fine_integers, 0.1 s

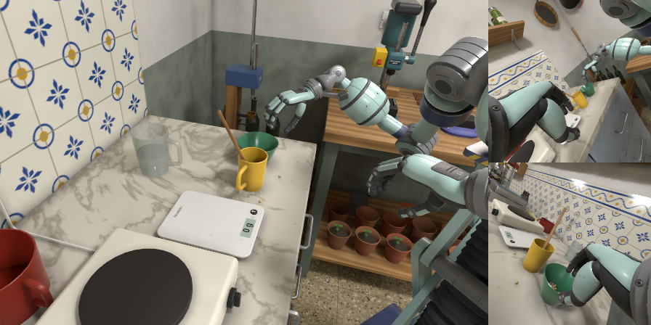R 230 -576 114, 41 -1 -91, 90 -15 41, 41, tips 15 19 124, 21 75 125, 4 75 125, -12 75 121. L 327 -120 220, 3 -42 -91, -8 90 -42, 36, tips 15 -21 124, 22 -72 126, 4 -73 126, -12 -73 122. Camera 768 108 567, -43 -70 -56, -87 49 5
23041,-57573,11360,21384,18359,4491,4068,1526,1904,12401,2096,7483,12539,438,7461,12515,-1241,7533,12123,32668,-12028,21965,-1263,30547,-6708,3634,1517,-2124,12429,2152,-7236,12551,438,-7280,12558,-1249,-7315,12155

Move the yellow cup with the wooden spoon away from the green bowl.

24622,-56688,12618,22878,17437,5060,5605,1526,1004,12401,2096,8283,12539,438,8361,12515,-1241,8333,12123,32717,-12029,21956,-1268,30553,-6706,3671,1504,-2139,12429,2149,-7241,12549,441,-7286,12555,-1251,-7299,12152
